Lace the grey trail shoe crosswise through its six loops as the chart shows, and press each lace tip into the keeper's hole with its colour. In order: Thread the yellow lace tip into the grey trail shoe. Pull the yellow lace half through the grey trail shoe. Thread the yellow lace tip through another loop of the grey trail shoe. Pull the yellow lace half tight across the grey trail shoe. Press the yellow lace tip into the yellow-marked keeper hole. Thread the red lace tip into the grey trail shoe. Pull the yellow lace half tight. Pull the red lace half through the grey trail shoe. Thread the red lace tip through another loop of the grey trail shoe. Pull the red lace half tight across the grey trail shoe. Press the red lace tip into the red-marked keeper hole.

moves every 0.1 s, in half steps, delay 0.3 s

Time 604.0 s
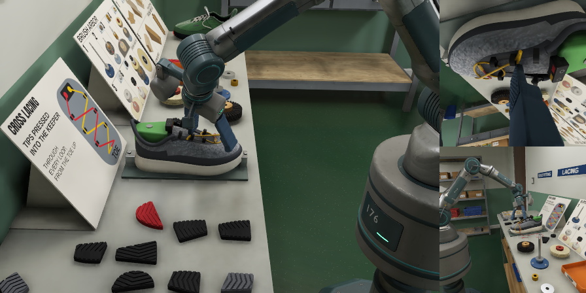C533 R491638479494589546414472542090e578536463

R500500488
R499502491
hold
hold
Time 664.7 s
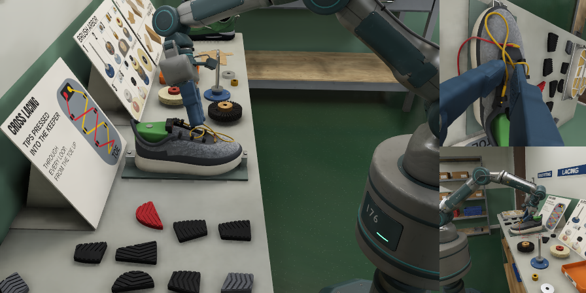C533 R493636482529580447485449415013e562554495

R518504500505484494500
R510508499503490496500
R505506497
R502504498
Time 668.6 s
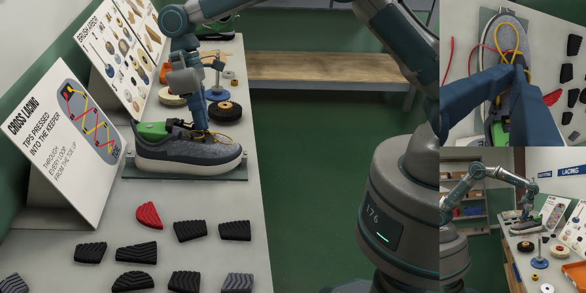C533 R495638480524592468484471405001e568545486

R498496500
hold
hold
hold
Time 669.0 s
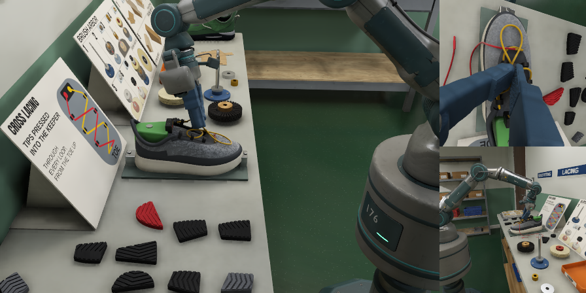C533 R493637481528591468483472405001e565548487

hold
R504496502498490496500
R506496503493480493500
R506498504492478492500
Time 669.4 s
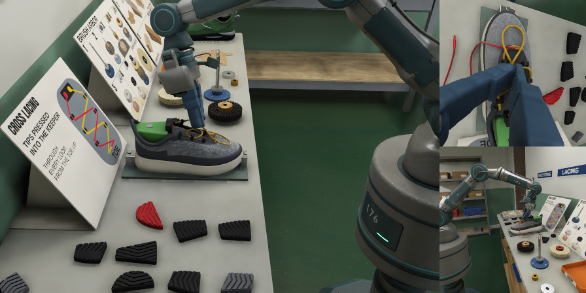C533 R493637481528591468483472405001e565548487

R506496504492480492500
R506496502490480492500
R504498502489480489500
R504498502487482488500
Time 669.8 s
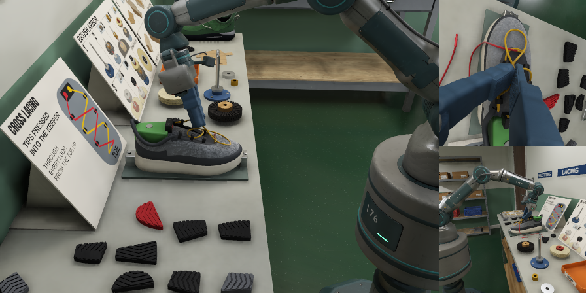C533 R494636482535588468492469405001e562552488

R504498503490484490500
R504496501493490494500
hold
hold
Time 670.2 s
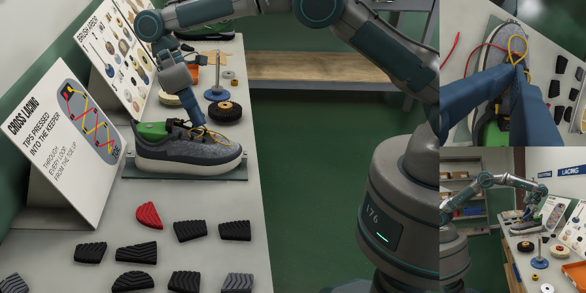C533 R494636483546583467503462408001e556560489

hold
hold
R502498501509494498500
R503496503518490497500
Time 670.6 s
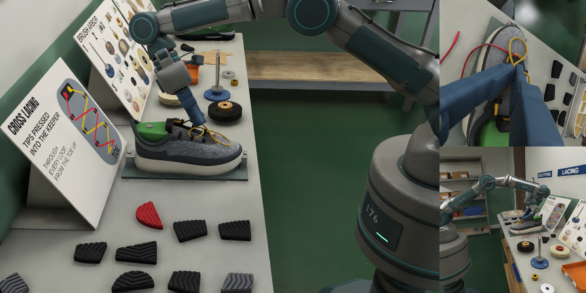C533 R494636483549580467507458409001e554563489

R503496503521488498500
R505496504521486498500
R505496504521486498500
R503496503522488496500
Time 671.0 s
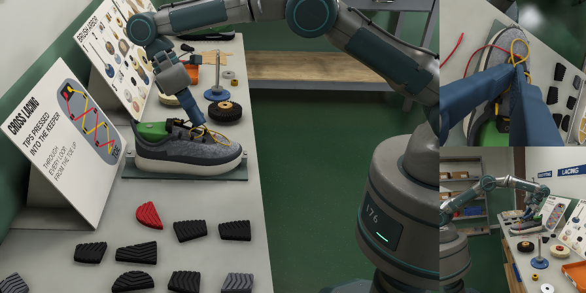C533 R494636484551582473509464407001e553564487

R503496503524488497500
R503496503521486498500
R503496503521486498500
R503496505521488498500
